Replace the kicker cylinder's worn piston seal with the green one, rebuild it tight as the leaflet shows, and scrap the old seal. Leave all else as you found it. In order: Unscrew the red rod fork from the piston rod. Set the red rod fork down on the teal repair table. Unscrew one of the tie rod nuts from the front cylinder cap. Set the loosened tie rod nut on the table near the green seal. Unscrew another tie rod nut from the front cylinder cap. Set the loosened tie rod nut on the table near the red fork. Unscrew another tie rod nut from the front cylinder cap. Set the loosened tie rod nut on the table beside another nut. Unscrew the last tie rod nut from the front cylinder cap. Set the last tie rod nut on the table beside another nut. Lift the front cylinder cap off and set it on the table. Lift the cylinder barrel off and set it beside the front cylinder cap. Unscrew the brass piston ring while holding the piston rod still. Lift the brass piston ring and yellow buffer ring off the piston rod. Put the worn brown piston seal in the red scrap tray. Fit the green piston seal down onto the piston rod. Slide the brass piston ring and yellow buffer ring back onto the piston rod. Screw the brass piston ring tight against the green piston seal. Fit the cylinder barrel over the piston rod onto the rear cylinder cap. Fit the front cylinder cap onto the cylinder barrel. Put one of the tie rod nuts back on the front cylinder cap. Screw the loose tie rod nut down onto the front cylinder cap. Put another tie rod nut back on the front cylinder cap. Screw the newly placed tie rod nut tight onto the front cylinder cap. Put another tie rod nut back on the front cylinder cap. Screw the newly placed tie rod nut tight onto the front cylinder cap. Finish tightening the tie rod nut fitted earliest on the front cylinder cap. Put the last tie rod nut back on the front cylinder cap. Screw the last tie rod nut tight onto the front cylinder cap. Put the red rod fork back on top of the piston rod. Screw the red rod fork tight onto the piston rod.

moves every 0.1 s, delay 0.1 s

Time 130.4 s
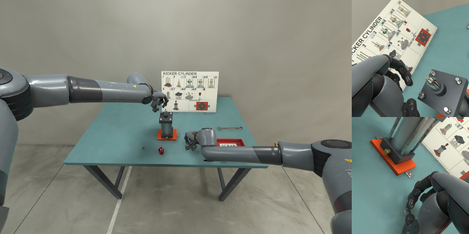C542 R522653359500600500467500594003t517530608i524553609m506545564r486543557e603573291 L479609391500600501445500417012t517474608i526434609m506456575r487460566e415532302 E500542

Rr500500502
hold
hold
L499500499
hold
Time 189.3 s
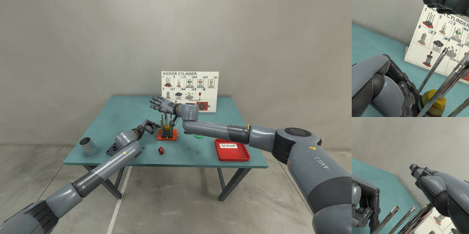C542 R482618387467588534439453563028t558603574i533642597m506653601r478644597e584575302 L474640382581550529533500406000t523456581i524452624m506456575r487460567e406608264 E500542

R500509500
R500508500
R501509500
R501509500
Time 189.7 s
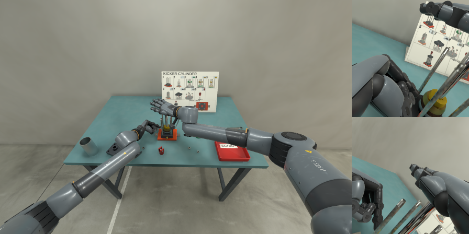C542 R482622387467588534439453563028t558603574i533642597m506653601r478644597e583578301 L473640382581550529533500406000t523456581i524452624m506456575r487460567e406608264 E500542

R501512501
R500514502
R500515502
R501519501
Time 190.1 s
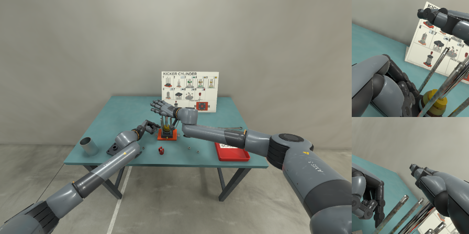C541 R482624388467588534439453563028t558603574i533642597m506653601r478644597e582579302 L473639383581550529533500406000t523456581i524452624m506456575r487460567e406608264 E500542

R501522502
R501522501
hold
R500522500501500501500
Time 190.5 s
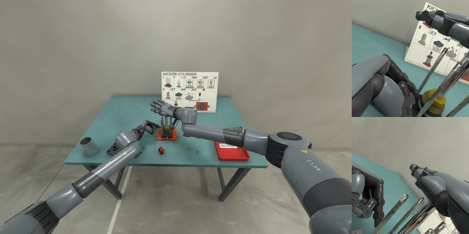C541 R482624389468589533438454564028t558603574i533642597m506653601r478644597e581578304 L473639383581550529533501406000t523456581i524452624m506456575r487460567e406608265 E500542

hold
R500521500
hold
L500502504
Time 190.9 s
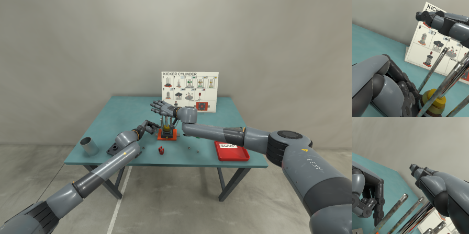C541 R482624389469589533438455564028t558603574i533642597m506653601r478644597e581577304 L473639383581550529533500406000t523456581i524452624m506456575r487460567e406608265 E500542

L499503506
L499503506
hold
hold
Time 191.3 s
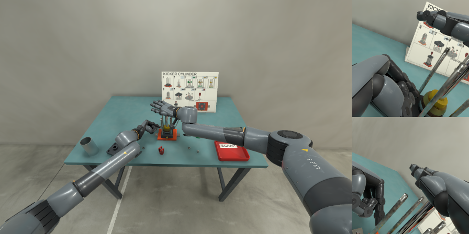C541 R482624389469589533438455564028t558603574i533642597m506653601r478644597e581577304 L473640384581550529533500406000t523456581i524452624m506456575r487460567e406608266 E500542

hold
L506504508
L512507512500501499500
L516506510
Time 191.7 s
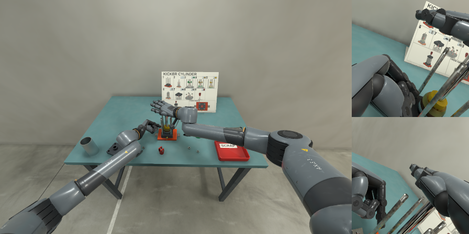C541 R482624389469589533438455564028t558603574i533642597m506653601r478644597e581577304 L476640386582550529533500406000t523456581i524452624m506456575r487460567e409609268 E500542

L515503505
L514502501
L514502499
L514501496i500502499e505505497
